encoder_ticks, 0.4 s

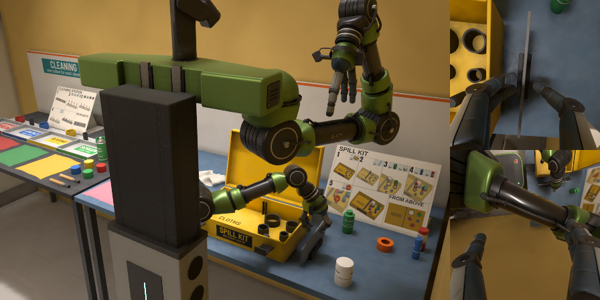R joints 29 79 128 20 115 -14, 234 -344 1460, 0 0 -100, 100 0 0, 126, tips 0 -75 146, 12 74 147, -12 74 147. L joints -50 20 90 16 -71 135, 461 -233 922, 26 1 -97, 0 -100 -1, 26, tips 0 22 146, 12 -21 147, -12 -21 147. Torso joints 653. Base. Camera -759 -637 1736, 78 51 -38, 54 -84 -1
2373,2951,3505,2274,3354,1889,126,0,-75,146,12,74,147,-12,74,147,1479,2280,3071,2227,1238,3583,26,0,22,146,12,-21,147,-12,-21,147,653,0,0,2048

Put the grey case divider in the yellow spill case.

2373,2951,3505,2274,3354,1889,126,0,-75,146,12,74,147,-12,74,147,1479,2267,3024,2233,1296,3565,26,0,22,146,12,-22,147,-12,-22,147,653,0,0,2048
